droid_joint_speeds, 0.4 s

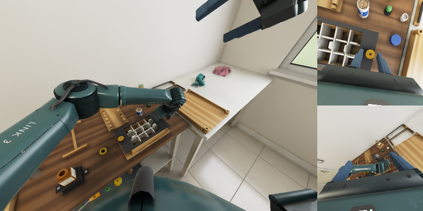R joints 93 57 -33 123 -87 89 60, 402 -178 479, 69 50 -52, 32 -86 -40, 110. L joints 89 -7 -104 73 -111 87 115, 506 -62 74, 38 24 -89, 52 -85 0, 40. Torso joints 364. Base. Camera 113 -9 500, 75 -8 -66, -11 -99 0

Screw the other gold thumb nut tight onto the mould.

[0.00, 0.00, 0.00, 0.00, 0.00, 0.00, 0.00, 0.00, -0.12, 0.15, 0.30, -0.26, 0.44, -0.08, -0.50, 0.64, 0.000, 0.000, 0.000, 0.000]
